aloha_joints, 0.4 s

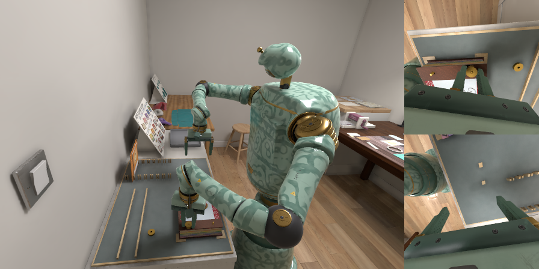R joints 99 35 -101 121 115 -96 26, 387 -113 953, 1 0 -100, 100 -1 1, 110. L joints 61 47 -66 105 103 -113 163, 457 242 870, 0 1 -100, 96 -28 -1, 25. Torso joints 328. Base. Camera 504 763 1462, -13 -90 -42, -99 13 5
[1.071, 0.825, -1.160, 1.833, 1.799, -1.968, 2.842, 0.22, 1.729, 0.604, -1.764, 2.112, 2.005, -1.682, 0.457, 1.00, 0.328, 0.000, 0.000, 0.000]

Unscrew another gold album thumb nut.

[1.027, 0.814, -1.098, 1.840, 1.798, -2.018, 2.196, 0.36, 1.732, 0.604, -1.763, 2.112, 2.007, -1.683, 0.457, 1.00, 0.327, 0.000, 0.000, 0.000]
